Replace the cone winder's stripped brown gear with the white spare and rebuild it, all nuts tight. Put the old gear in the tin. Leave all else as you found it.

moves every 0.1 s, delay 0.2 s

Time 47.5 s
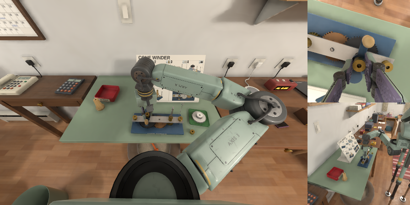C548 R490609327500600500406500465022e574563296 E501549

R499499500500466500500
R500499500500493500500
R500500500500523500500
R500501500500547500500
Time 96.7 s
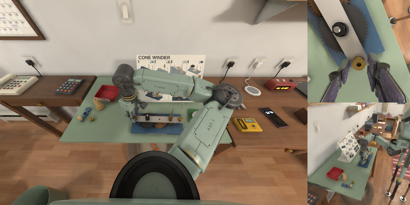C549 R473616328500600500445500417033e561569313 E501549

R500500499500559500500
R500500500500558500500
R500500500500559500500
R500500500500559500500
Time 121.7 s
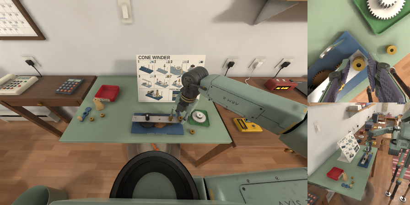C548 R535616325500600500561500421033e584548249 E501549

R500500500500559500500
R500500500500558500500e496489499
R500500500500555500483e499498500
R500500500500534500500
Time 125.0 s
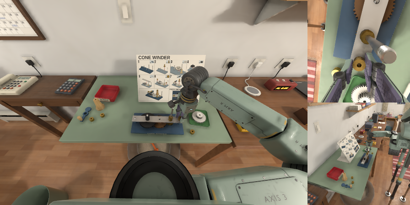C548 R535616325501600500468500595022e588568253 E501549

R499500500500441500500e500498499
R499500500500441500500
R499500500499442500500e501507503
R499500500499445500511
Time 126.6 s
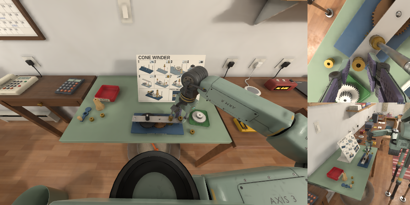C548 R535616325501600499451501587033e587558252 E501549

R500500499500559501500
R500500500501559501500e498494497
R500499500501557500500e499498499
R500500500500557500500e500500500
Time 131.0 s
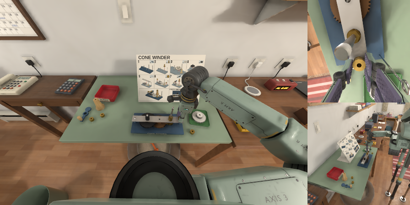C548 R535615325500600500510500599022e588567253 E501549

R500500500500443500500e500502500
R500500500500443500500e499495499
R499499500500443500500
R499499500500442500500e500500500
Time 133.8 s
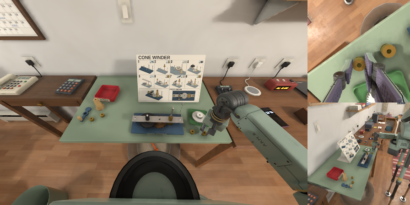C548 R567629309500600500419501559022e585573221 E501549

R500500500500500500511
hold
hold
hold
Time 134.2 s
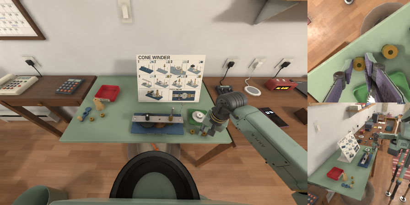C548 R567630309500600500419501559024e585574221 E501549

hold
hold
R499488500
R497474501500502500500
R492461502500507500500
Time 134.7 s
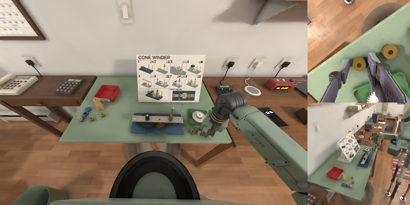C548 R567630309500600500419501559033e585574221 E501549

R485452504500512501504
R478450506500517500500
R472452508500520500507
R465456509500521501500
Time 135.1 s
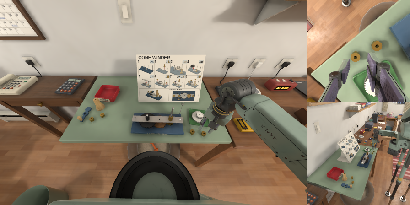C548 R563614310500600500425500566034e584565223 E501549

R460461511500522501503
R455467512500522501500
R450472513500522501500e493470535
R447479514500522501503e497485546
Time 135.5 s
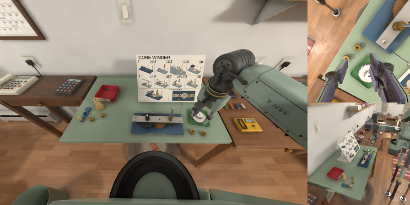C548 R549595314501600500449500586044e583549232 E501549

R446488515500521501505e499495553
R447500514500519501500e498502556
R450510513500517501500e494500551
R457521511500514501500e495507547
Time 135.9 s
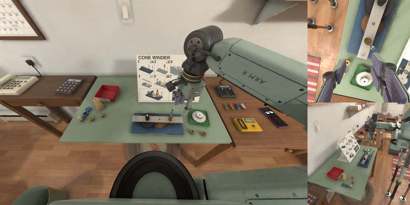C548 R527586320501600500479500598049e581540250 E501549

R466529509500510501500e496510538
R477538506500507501500
R485543504501505501500
R492538502
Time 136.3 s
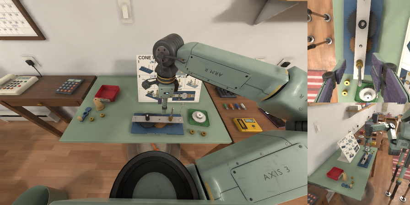C548 R508594325501600499500501600049e579542270 E501549

R497528501
R500515500
hold
R500500500500500500500
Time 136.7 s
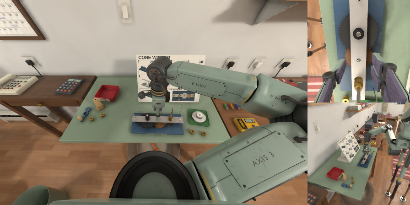C548 R504609326500600500504500600049e579546276 E501549

hold
R500502500
R501510500
R501518500
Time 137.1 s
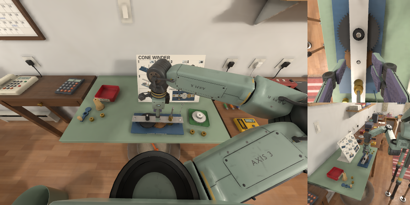C548 R504610326500600500504500600049e579547276 E501549

R500520500
R499518499
R500510499
hold
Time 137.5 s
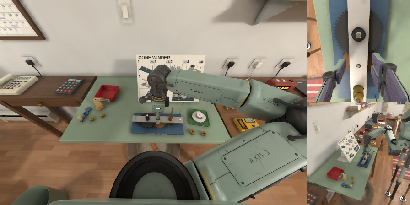C548 R504616326500600500504500600049e579549277 E501549

hold
R500500500500500500478
hold
hold
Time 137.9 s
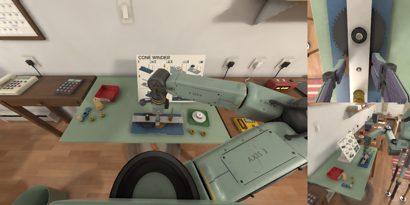C548 R504619326500600500504500600049e580550277 E501549

hold
hold
hold
hold
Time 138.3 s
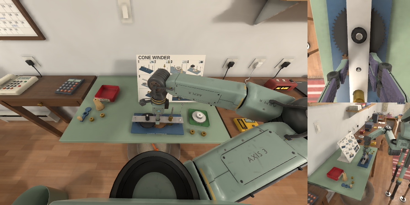C548 R504619326500600500504500600038e580550277 E501549

hold
hold
hold
R500489500
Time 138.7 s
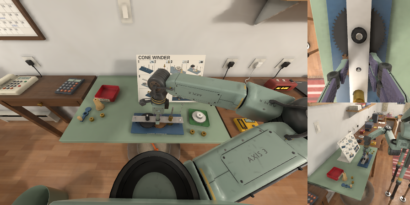C548 R504619326500600500504500600037e580550277 E501549

R500478500
R500471501
R500471500
R500471500
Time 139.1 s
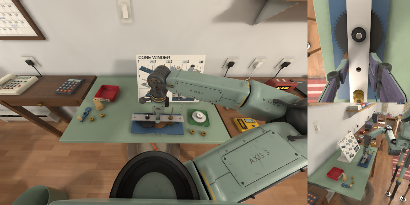C549 R504614326500600500504500600037e579548276 E501549

R500470500e499498501
R500470500e500506506
R500471501e499501505
R499471500
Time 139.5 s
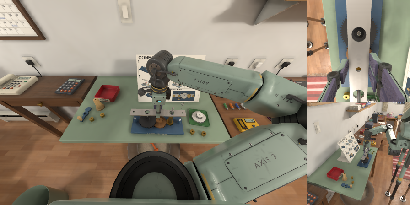C548 R504602326500600500504500600037e579545275 E501549

R498472500
R490477499
R479484497
R462493495e482487527
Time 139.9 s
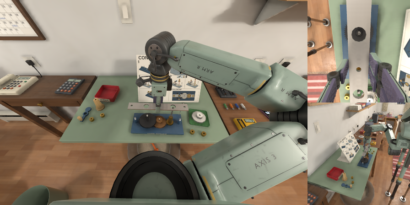C548 R504589326500600500504500600037e577543276 E501549

R448500493e475494543
R439507492e468503556
R437513492e462511562
R436518491e455510559
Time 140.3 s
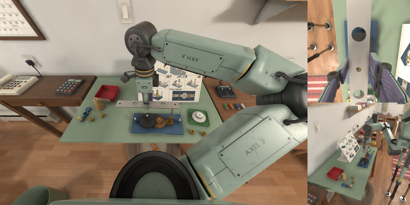C548 R488585324501600500504500600037e569538288 E501549

R437521491e450511553
R438524491e446512548
R440527492e444511541
R441532492e442522539
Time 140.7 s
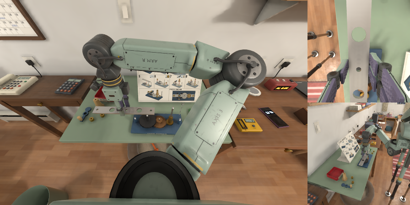C548 R461592321501600500504500600037e550541313 E501549

R443536493e443523532
R448542493e446519523
R454545494
R466546495
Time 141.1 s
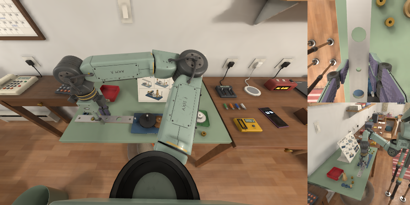C549 R436606317501600499504501600037e525548330 E501549

R479544497
R490534499
R497523500
R500511501
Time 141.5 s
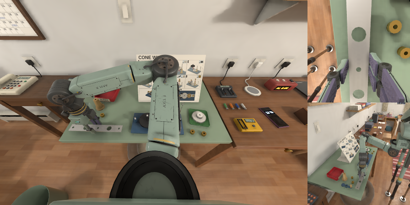C548 R421625315501600500504500600037e508556335 E501549

hold
hold
hold
R501500500500500500513
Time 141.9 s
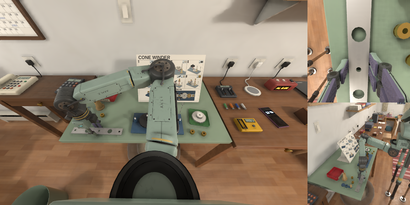C548 R420631315500600500504500600037e507559336 E501549

hold
R500500500
hold
hold
hold
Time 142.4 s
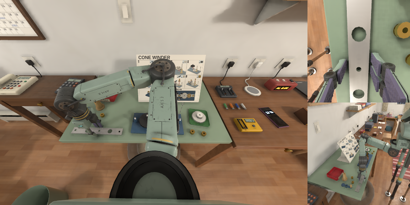C548 R420631315500600500504500600049e507559336 E501549

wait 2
R502490501
R506478501500500500497
R519471503
R534470506500500500495
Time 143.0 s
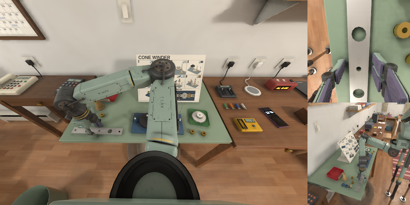C549 R420629315500600500504500600051e508558336 E501549

R548471508
R556473510
R560476510e563499475
R561480510499500499495e562503470
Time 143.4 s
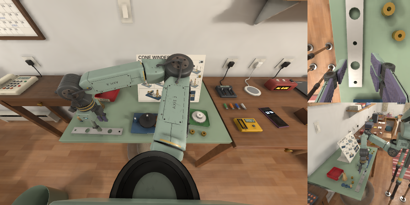C548 R434617317499600500504500600045e523552331 E501549

R564482511e561506464
R563484511500500499495e556510461
R562486511
R559489510
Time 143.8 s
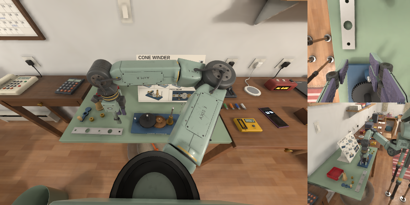C548 R460607322499600500504500600040e551553318 E501549

R550493508e534498457
R536498506e522490465
R520504504
R509508502
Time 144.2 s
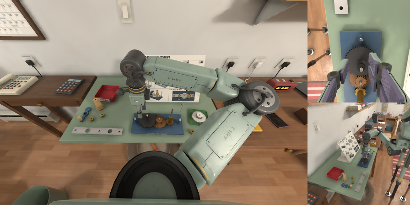C549 R485602326499600500504500600037e570557299 E501549

R502507500
hold
hold
hold
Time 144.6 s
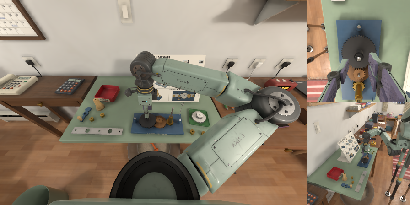C549 R490605326500600500504500600037e574556293 E501549

R500509500
R500519500
R499525500
R500525500
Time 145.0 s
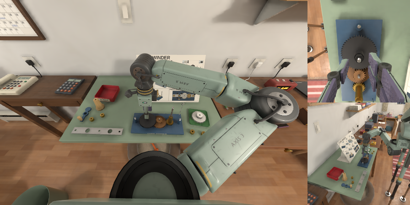C548 R490607327500600500504500600037e574557294 E501549

R500521500
R500516500
R500509500
hold
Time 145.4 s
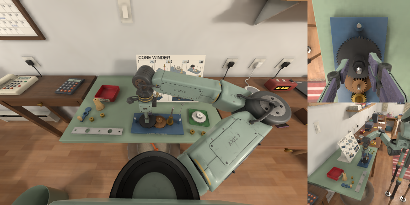C548 R490617326500600500504500600037e575562294 E501549

hold
R500499500500500500476
hold
R500500500
hold
